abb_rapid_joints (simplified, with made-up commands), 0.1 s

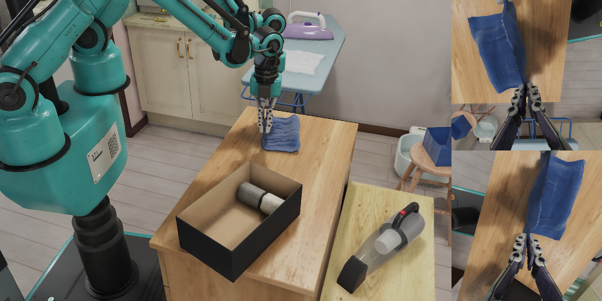R joints -34 52 134 0 90 -58, 538 169 85, -1 0 -100, 100 3 -1, 2. L joints 17 42 145 0 90 -105, 533 333 84, -1 0 -100, -100 -4 1, 3. Torso joints 166. Camera 670 -848 715, -20 80 -57, 98 22 -4
T_ROB_R: MoveAbsJ [-34.3,51.6,133.7,0.1,90.1,-57.5], v10, fine, tool0;
T_ROB_R: g_MoveTo 2.4;
T_ROB_L: MoveAbsJ [17.1,42.3,145.2,0.0,90.1,-105.1], v10, fine, tool0;
T_ROB_L: g_MoveTo 3.3;
Set_torso [166.5];

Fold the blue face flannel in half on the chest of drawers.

T_ROB_R: MoveAbsJ [-31.9,57.9,129.0,0.2,89.7,-61.8], v300, fine, tool0;
T_ROB_R: g_MoveTo 0.0;
T_ROB_L: MoveAbsJ [16.0,47.7,141.8,0.1,89.5,-102.2], v300, fine, tool0;
T_ROB_L: g_MoveTo 0.0;
